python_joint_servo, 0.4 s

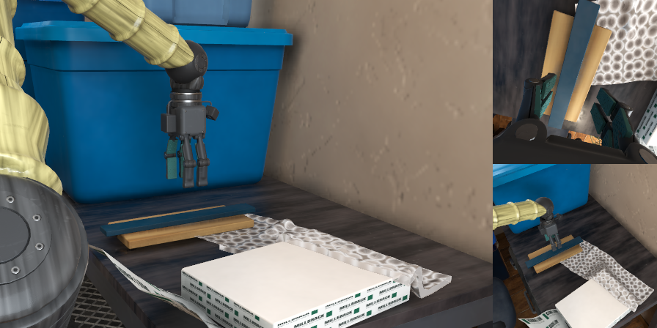R joints 132 0 -56 93 -137 63 22, 657 -654 955, 0 0 -100, -100 0 0, 73. Torso joints 499. Camera -374 -182 1226, 84 -50 -21, -51 -86 2
arm.servo_j([2.307, 0.006, -0.973, 1.621, -2.393, 1.100, 0.392])
arm.gripper.move(0.073)
torso.move(0.499)

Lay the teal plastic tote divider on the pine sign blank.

arm.servo_j([2.351, -0.013, -1.011, 1.647, -2.416, 1.139, 0.375])
